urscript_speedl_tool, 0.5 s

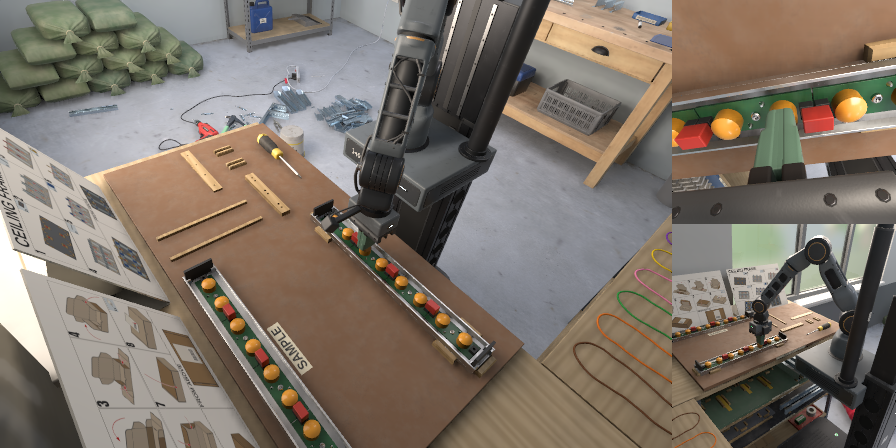R 122 617 568, 0 100 0, -64 0 77, 0. Base. Camera 680, 6 71 70, 100 -9 0

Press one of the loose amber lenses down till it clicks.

speedl(in_tool([0.002, -0.002, 0.020, 0.01, 0.01, 0.00]), a=5)
rq_move(255)
set_base([0.000, 0.000, 0.000])
